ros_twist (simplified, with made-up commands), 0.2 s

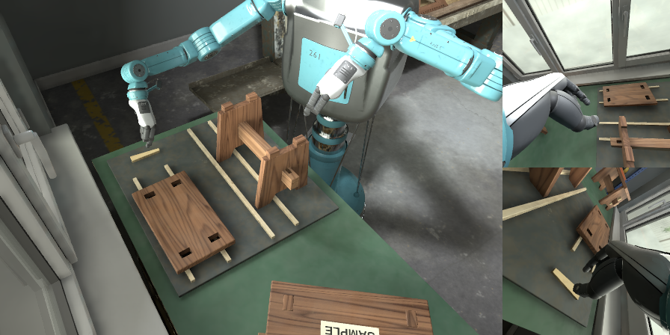R 613 -393 81, 23 -11 -97, 44 90 0, 18, tips 15 24 124, 15 70 125, 6 44 74. L 528 151 416, 0 -42 -91, -100 -8 3, 16, tips 16 -25 124, 15 -68 125, 6 -43 74. Base. Camera 1205 466 986, -56 -40 -73, -58 81 0

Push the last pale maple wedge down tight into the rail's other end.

right_twist: {linear: {x: 0.004, y: -0.001, z: -0.068}, angular: {x: 0.00, y: 0.00, z: 0.00}}
right_gripper: {position: 0.018}
right_thumb: {thumb_x: 0.000, thumb_y: 0.000, thumb_z: 0.000}
right_index: {index_x: 0.000, index_y: 0.000, index_z: 0.000}
right_middle: {middle_x: 0.000, middle_y: 0.000, middle_z: 0.000}
left_twist: {linear: {x: -0.019, y: 0.031, z: 0.040}, angular: {x: -0.18, y: 0.06, z: 0.00}}
left_gripper: {position: 0.016}
left_thumb: {thumb_x: 0.000, thumb_y: 0.000, thumb_z: 0.000}
left_index: {index_x: 0.000, index_y: 0.000, index_z: 0.000}
left_middle: {middle_x: 0.000, middle_y: 0.000, middle_z: 0.000}
cmd_vel: {linear: {x: 0.000, y: 0.000}, angular: {z: 0.00}}
